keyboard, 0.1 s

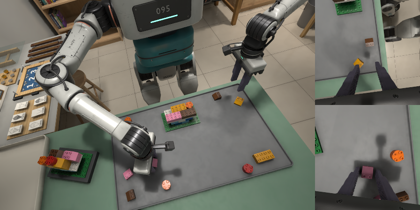R -119 667 149, 0 100 0, -12 0 -99, 47. L 254 588 443, 0 100 0, -22 0 97, 47. Base. Camera 1470, -13 84 52, 99 15 0

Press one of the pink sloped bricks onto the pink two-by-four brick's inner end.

R> x40
